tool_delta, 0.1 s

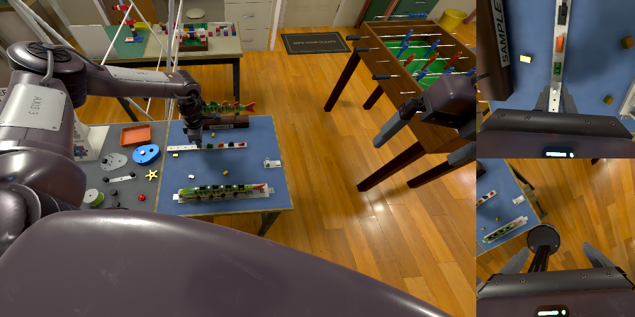R 309 270 181, 0 100 0, 95 0 -30, 110. L -163 647 466, -2 100 0, 7 0 -100, 23. Base. Head 18 59. Camera 1498, 0 86 51, 100 0 0

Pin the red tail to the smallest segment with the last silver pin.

R500500500 L500500507 B500500500
